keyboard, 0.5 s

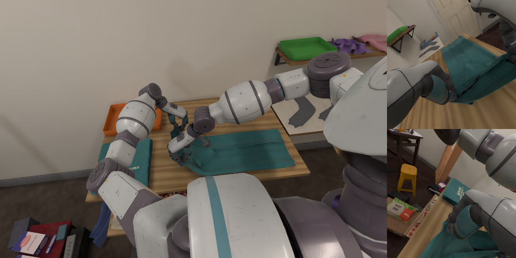R -106 758 557, 0 100 0, -100 0 -10, 0, tips 21 43 153, 30 61 155, 5 61 154. L -126 757 772, -2 100 0, -100 -2 -9, 0, tips 23 -50 154, 31 -68 155, 8 -65 155. Base. Camera 1660, -5 71 71, 100 6 0

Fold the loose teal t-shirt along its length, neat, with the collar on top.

R> d47 r34 w3 L> d47 r33 w4
